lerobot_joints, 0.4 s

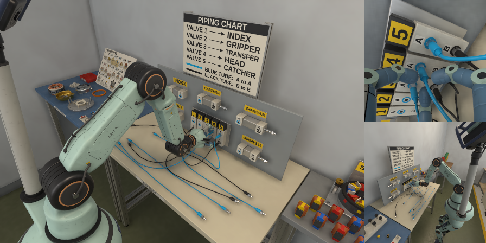R joints 4 40 119 -7 -60 -168, 640 -19 116, 96 4 -28, -28 15 -95, 20, tips 0 -19 132, 15 9 132, -15 9 132. Torso joints 288. Base. Camera -125 -561 799, 61 58 -55, 69 -72 0
{"j1.pos": 3.9, "j2.pos": 40.0, "j3.pos": 118.7, "j4.pos": -7.3, "j5.pos": -59.6, "j6.pos": -168.2, "grip.pos": 14, "thumb_x.pos": 0.0, "thumb_y.pos": -19.1, "thumb_z.pos": 132.5, "index_x.pos": 15.5, "index_y.pos": 9.1, "index_z.pos": 131.9, "middle_x.pos": -15.1, "middle_y.pos": 9.0, "middle_z.pos": 132.2, "t1.pos": 288.4, "forward.pos": 0.0, "left.pos": 0.0, "turn_left.pos": 0.0}

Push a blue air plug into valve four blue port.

{"j1.pos": 6.6, "j2.pos": 31.1, "j3.pos": 124.5, "j4.pos": -13.6, "j5.pos": -50.1, "j6.pos": -154.7, "grip.pos": 19, "thumb_x.pos": 0.0, "thumb_y.pos": -19.8, "thumb_z.pos": 132.7, "index_x.pos": 17.3, "index_y.pos": 10.3, "index_z.pos": 132.3, "middle_x.pos": -19.8, "middle_y.pos": 11.6, "middle_z.pos": 132.8, "t1.pos": 288.5, "forward.pos": 0.0, "left.pos": 0.0, "turn_left.pos": 0.0}
